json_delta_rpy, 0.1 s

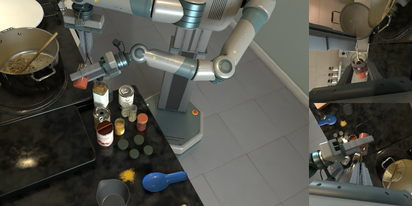R 492 -466 430, 1 0 -100, -2 -100 0, 7. L 587 -489 373, 44 -85 -30, -40 12 -91, 46. Camera 1240 -211 1178, -60 3 -80, -11 99 12

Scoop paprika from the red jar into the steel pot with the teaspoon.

{"right": {"position": {"x": 2.2, "y": -0.1, "z": -3.8}, "rotation": {"roll": 0.0, "pitch": -1.9, "yaw": 0.0}, "grip": 0.00}, "left": {"grip": 0.28}}
